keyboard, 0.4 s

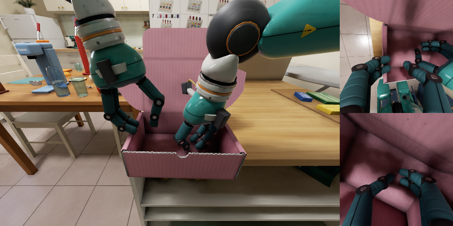R 54 222 238, -13 97 19, 87 2 50, 12, tips 0 -15 145, 12 14 147, -12 15 147. L -58 151 222, 25 97 3, 97 -25 -2, 27, tips 0 24 145, 12 -20 146, -12 -20 145. Base. Head 0 30. Camera 1065, 0 50 87, 100 0 0

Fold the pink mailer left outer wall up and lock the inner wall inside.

R> r69 z6 middle 0 -8 -2 L> a7 r20 i4 j8 z19 thumb 0 1 0 index 0 -4 0 middle 0 -4 0
